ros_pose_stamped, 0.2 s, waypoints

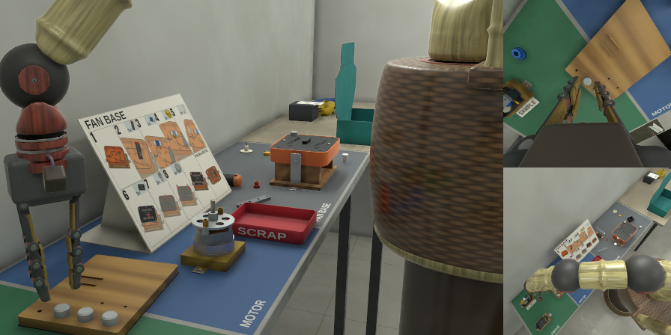R 470 579 74, 0 0 -100, -46 -89 0, 30. Base. Camera -88 995 414, 49 -83 -27, -86 -51 0
pose: {position: {x: 0.4699, y: 0.5791, z: 0.0743}, orientation: {x: 0.971, y: -0.239, z: -0.002, w: 0.001}}
gripper: {position: 0.0300}
base: {forward: 0.0000, left: 0.0000, turn_left: 0.000}

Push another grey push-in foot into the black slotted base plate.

pose: {position: {x: 0.4703, y: 0.5800, z: 0.0701}, orientation: {x: 0.971, y: -0.240, z: -0.001, w: -0.003}}
